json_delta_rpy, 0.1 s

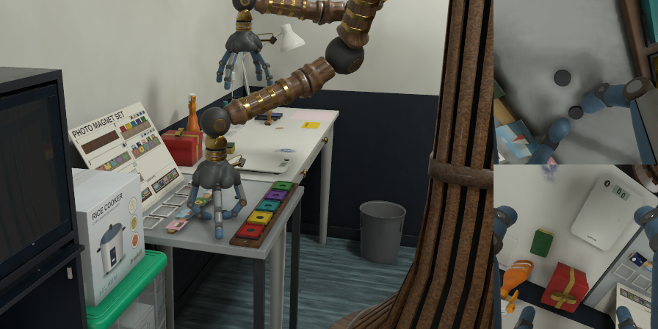R 745 -177 302, 0 0 -100, 0 100 0, 195, tips 0 -110 179, 109 0 179, 0 109 179, -109 0 179. L 506 348 0, 0 0 -100, -80 -60 0, 27, tips 0 23 163, 144 0 160, 0 -23 163, -146 0 157. Base. Camera -343 1548 631, 50 -81 -30, -85 -53 0

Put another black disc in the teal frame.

{"left": {"grip": 0.09, "thumb": {"thumb_x": 0.0, "thumb_y": -2.6, "thumb_z": -0.2}, "index": {"index_x": -1.3, "index_y": 0.0, "index_z": 1.2}, "middle": {"middle_x": 0.0, "middle_y": 2.6, "middle_z": -0.1}}}
